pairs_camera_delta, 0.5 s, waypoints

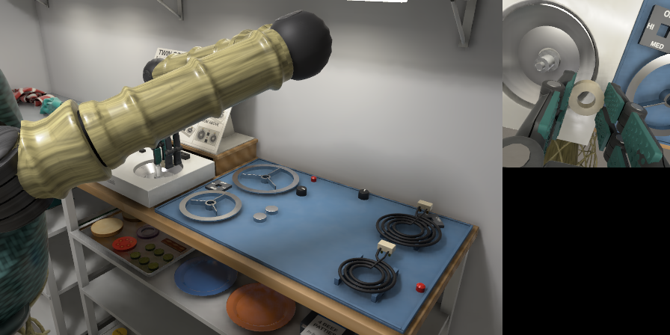R -233 -26 1211, 0 92 40, 77 25 -58, 35. Base. Camera 1444, 0 -91 -41

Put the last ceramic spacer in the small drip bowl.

position x=-40 y=-7 z=+52 rotation rx=+0.4 ry=-0.1 rz=+0.1 grip=-10 | base forward=+0 left=+0 turn_left=+0.0
